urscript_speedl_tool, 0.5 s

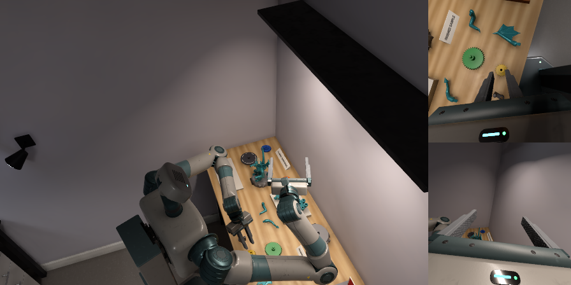R 189 1018 902, 16 9 98, 99 -6 -16, 128. L -3 1534 825, 25 92 -30, -77 1 -63, 32. Base. Camera 1611, -8 69 72, 99 12 0

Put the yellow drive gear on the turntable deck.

speedl(in_tool([0.000, 0.000, 0.001, 0.00, 0.00, 0.00]), a=5) # right
rq_move(0) # right
speedl(in_tool([-0.002, 0.000, 0.003, 0.00, 0.00, 0.00]), a=5) # left
rq_move(192) # left
set_base([0.000, 0.000, 0.000])
